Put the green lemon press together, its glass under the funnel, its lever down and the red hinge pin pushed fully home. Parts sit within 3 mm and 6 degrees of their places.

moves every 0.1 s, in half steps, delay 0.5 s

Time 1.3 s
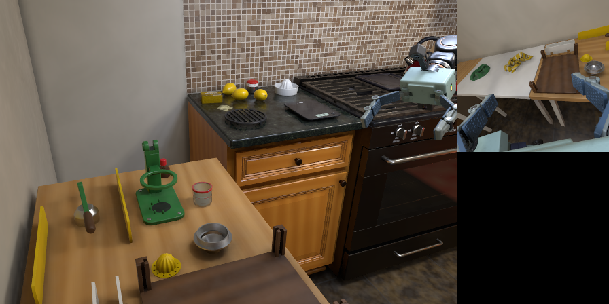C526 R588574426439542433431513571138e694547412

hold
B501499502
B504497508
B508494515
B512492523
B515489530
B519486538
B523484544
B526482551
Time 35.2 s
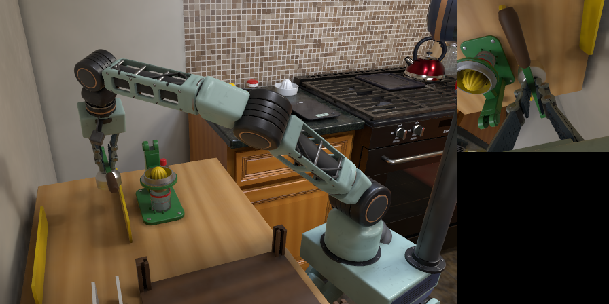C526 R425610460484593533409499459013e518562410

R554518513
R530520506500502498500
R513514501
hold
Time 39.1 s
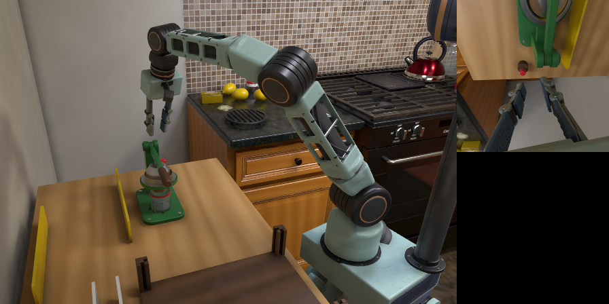C526 R448607505480594527421501439032e529548431

R500516508
R501504504500500500500
R500500500
hold
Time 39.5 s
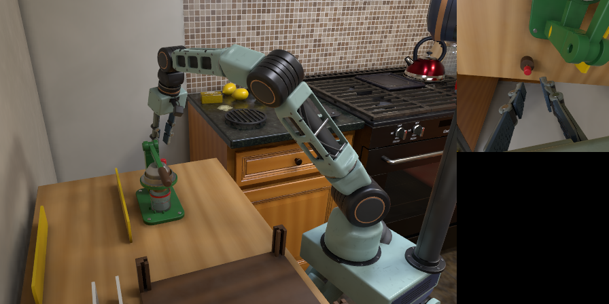C526 R448623517477595522430500428032e524551438

R500502498500500500506
R500512500
R500526500
R500540500
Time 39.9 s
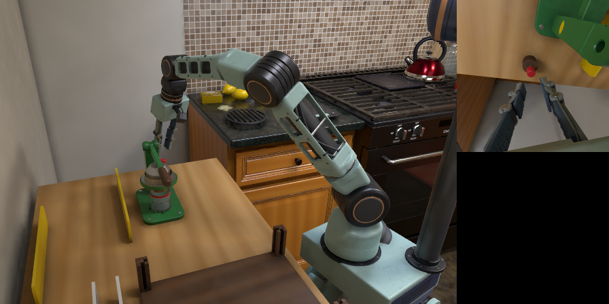C526 R448628520476595521432500427032e523552440

R502548498
R500540500
R500528500
hold
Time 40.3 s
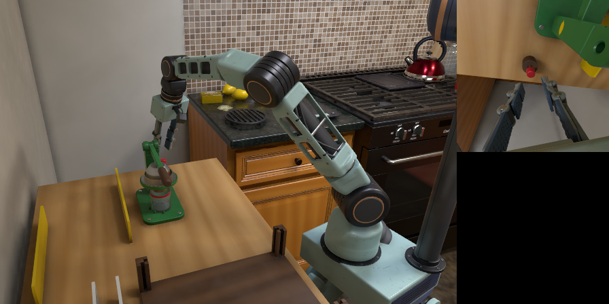C526 R448629520476595521432500426038e523552440

R500504500
R500500500
hold
R500500500500500500462
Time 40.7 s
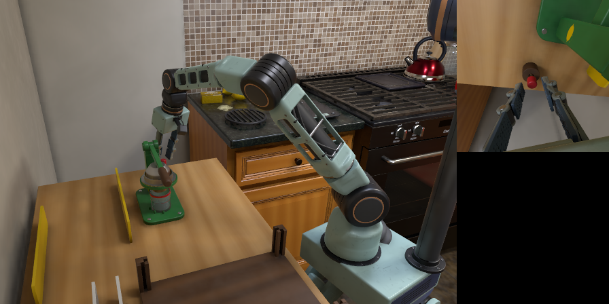C526 R448638520476595521432500427038e522554440

hold
R500500500
hold
hold
hold
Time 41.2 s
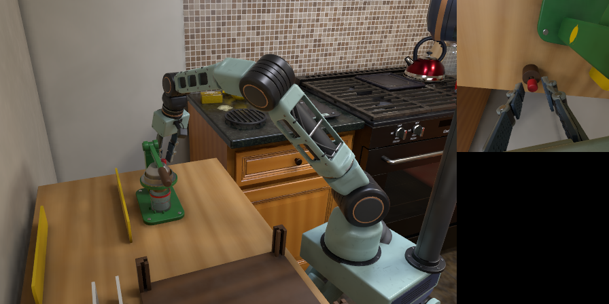C526 R448639520476595521432500427038e521554440

R500496500
R500480500
R500462500
R502456498493504504500
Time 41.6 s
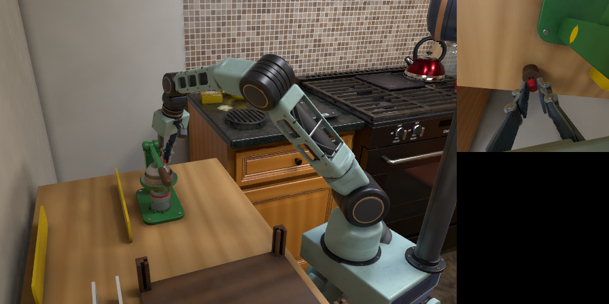C526 R448639520476595521432500427019e521554440

R502456498483510508500
R504468499478516511500
R503482497474520514500
R505488495472522514500
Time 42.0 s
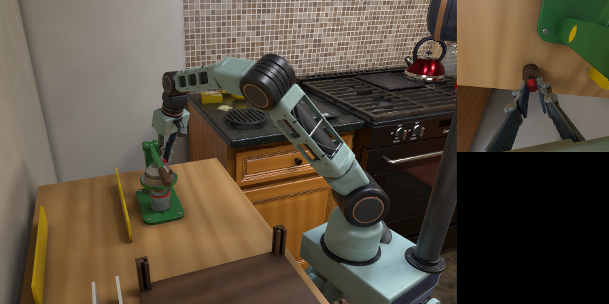C526 R448638520476595521432500427018e522553440

R509486494470520515500
R512488491470520515500
R514488491470522515500
R516488490472520514500e519490512
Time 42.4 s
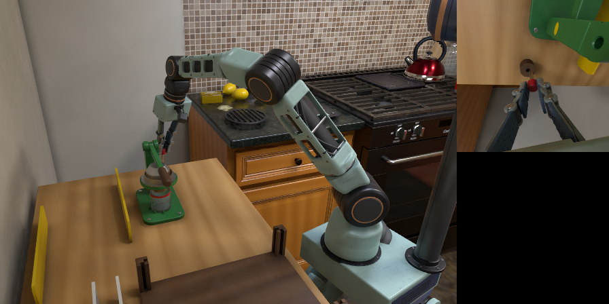C526 R449629519473595514427489432018e524551443

R518488490472520514500
R518488488470520515500
R522486489472520514500
R522488487472520514500
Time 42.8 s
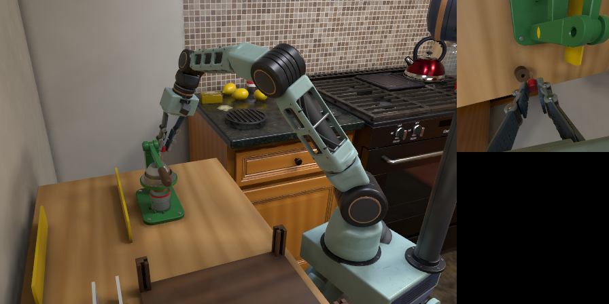C526 R450626518463593499420467450018e528549449

R521488485472520514500
R521488485470520513500
R523488485470520513500
R524488480472520514500
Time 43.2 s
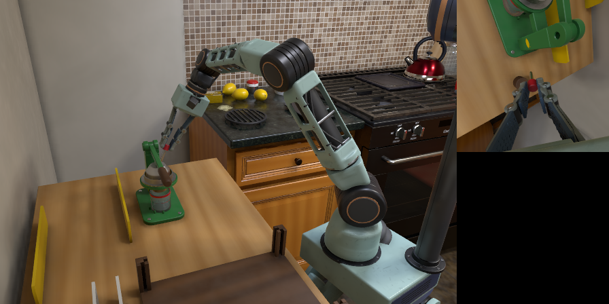C526 R454623515451586486419449472018e533546452

R524488478472520514500
R522488479472520514500
R516490478472520512500
R512492479470520513500
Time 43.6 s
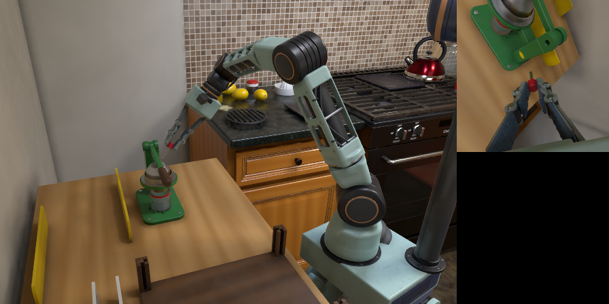C526 R459620512439576477423437497018e540543453

R509494484472520514500
R505496487472520514500
R505494485472520514500
R503494487472520514500
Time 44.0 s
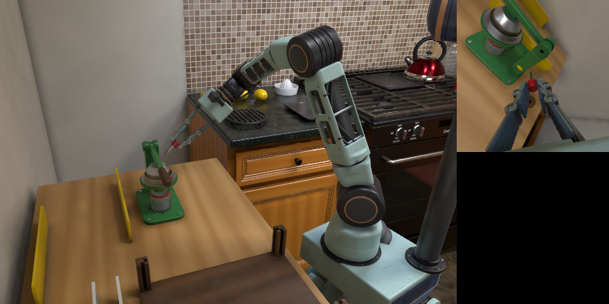C526 R464618508427563473432431523018e548539453

R503494487472520514500
R501496487474518512500
R502496489478516511500
R501498494483512508500
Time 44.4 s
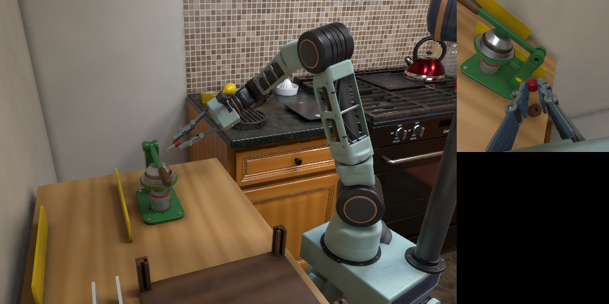C526 R466616504417548473445432548018e552538452

R501500496487510507500
R499500496493506504500
R500500498
hold
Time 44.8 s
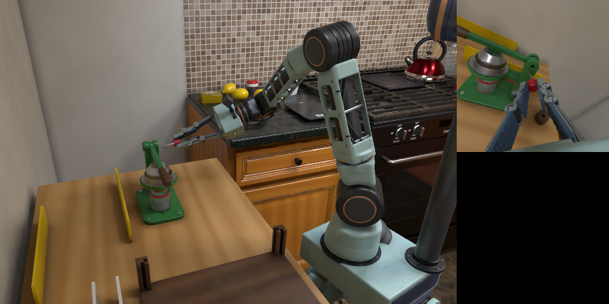C526 R466615501408534478461439569018e555537452

hold
R491498496
R479498490
R473500488
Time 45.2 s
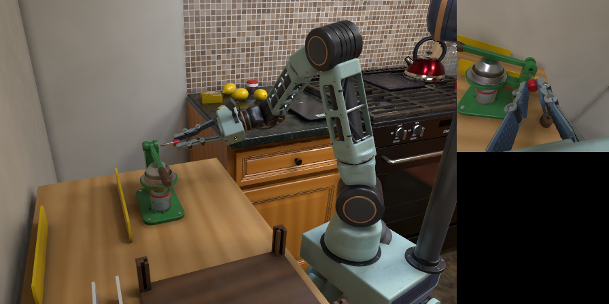C526 R467615500405527483470444577018e556536451

R473500489500502502500
R470500486
R464500483
R462500484
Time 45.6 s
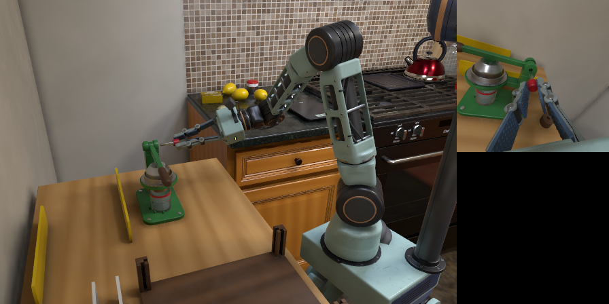C526 R466614499405527483470444577018e556536451

R462500484
R466500485
R471500488
hold
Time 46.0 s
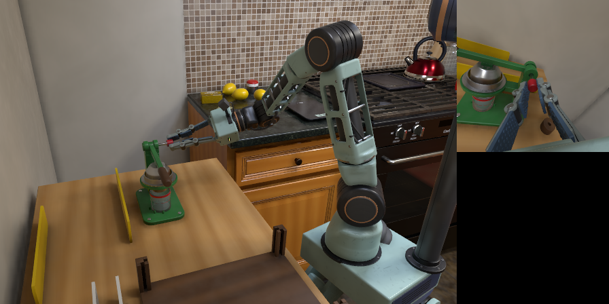C526 R461614498405527484471444578018e555537450

R484500493
R493500495
R502500500
R502500500
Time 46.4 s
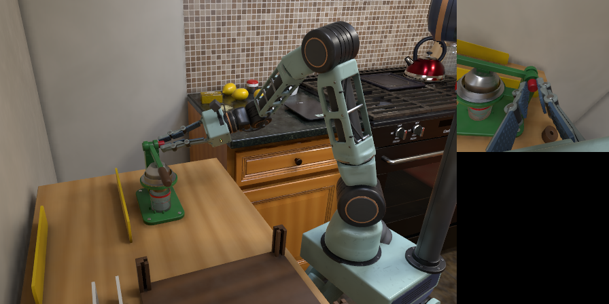C526 R456614495405527484471444578019e554537449

R502500500
hold
hold
R502500500500498500524
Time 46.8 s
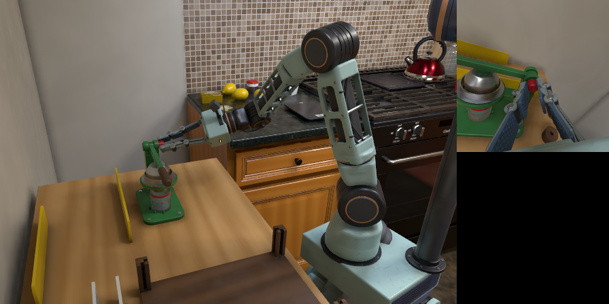C526 R456614495405527484471444578018e554537449

hold
hold
hold
hold
hold
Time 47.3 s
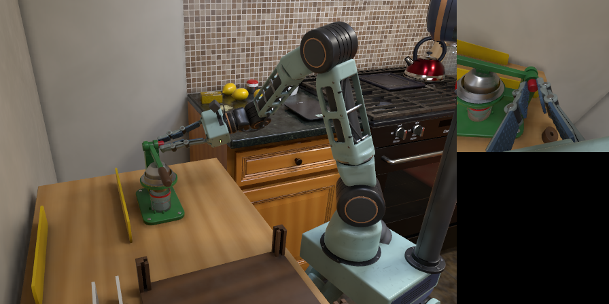C526 R456614495405526484471444578018e553537450

R507498503
R520498508
R540498516
R558498524
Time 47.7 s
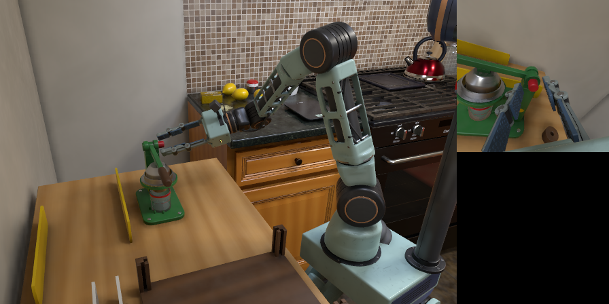C526 R456615495405527483470444577043e553537450

R560482524
R545450519
R529428512
R516426507
R507436503
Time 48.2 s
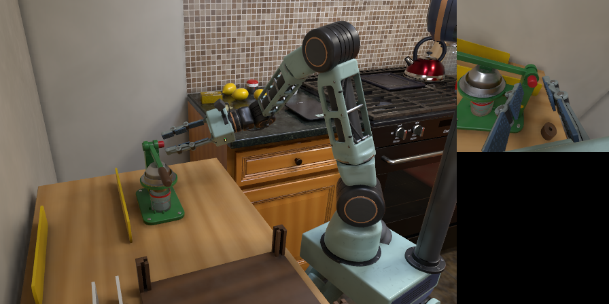C526 R461614497405526483470444577043e555537450

R504456501
R502476502
hold
hold
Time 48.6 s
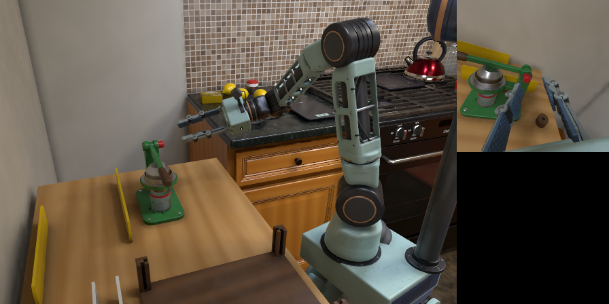C526 R471605501405526483471444577043e566534449

R500500500
hold
hold
hold
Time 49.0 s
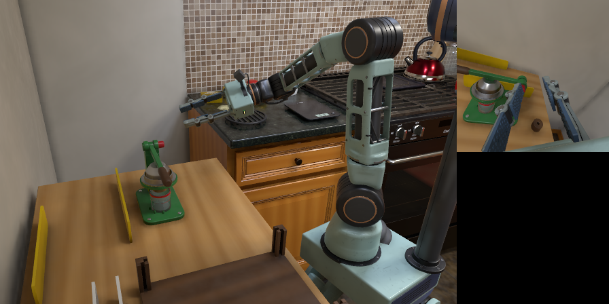C526 R472594502405527483470444577043e574533446

hold
hold
hold
hold
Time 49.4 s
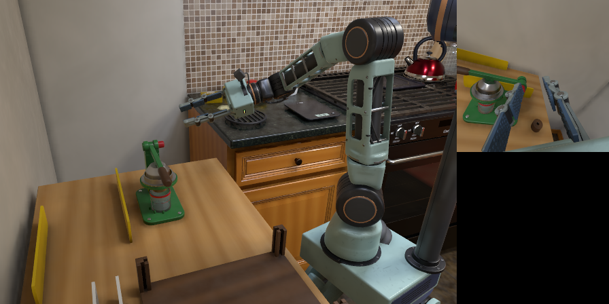C526 R472594502405526483470444577043e574533446

hold
hold
hold
hold
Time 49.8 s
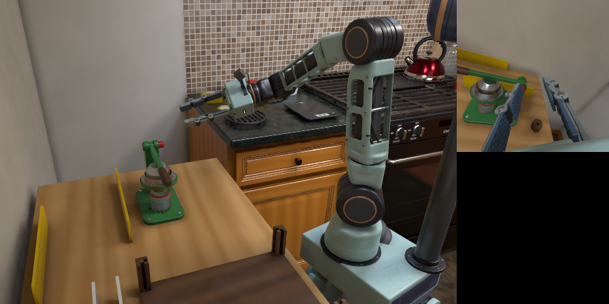C526 R472594502405526483470444577043e574533446

done
